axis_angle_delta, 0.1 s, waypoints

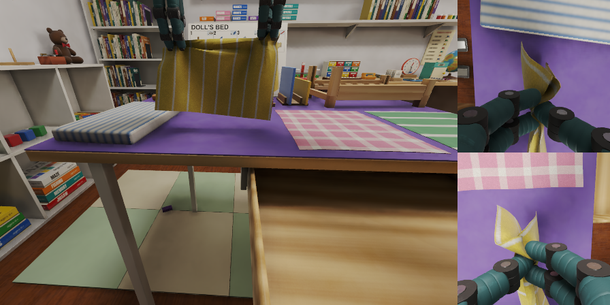R 598 -47 973, 0 -1 -100, -100 1 0, 0, tips 0 -9 146, 12 1 147, -12 -1 145. L 596 126 956, -1 0 -100, 100 0 -1, 0, tips 0 9 145, 12 -2 146, -12 -2 146. Base. Head 3 26. Camera 185 5 922, 90 5 -43, 5 -100 0

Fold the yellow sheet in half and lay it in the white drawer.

right position: -2.5 0.3 0.6; rotation: -0.07 0.99 -0.13 1.0; thumb: 0.0 2.7 -1.6; index: 0.0 -2.1 -1.3; middle: 0.0 -1.9 -1.2
left position: -3.0 -0.1 -0.1; rotation: -0.42 -0.84 -0.33 0.2; thumb: 0.0 -2.5 -1.5; index: 0.0 2.1 -1.2; middle: 0.0 1.9 -1.0
base: 0.0 0.0 0.0
head: -0.2 0.0
